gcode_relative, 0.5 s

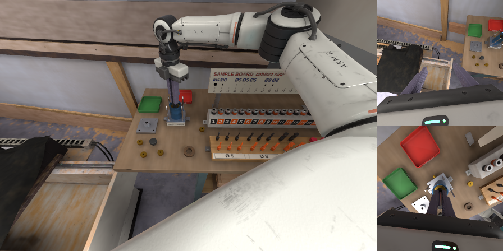R 570 -179 130, 0 0 -100, -93 -37 0, 11. L 448 311 325, 50 -9 -86, -17 -99 1, 85. Base. Head -26 50. Camera 136 -34 489, 58 -29 -77, -45 -90 0

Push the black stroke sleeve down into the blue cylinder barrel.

T1 G91 G1 X0.1 Y-0.1 Z-27.6 A0.0 B0.0 C0.0 S0.2
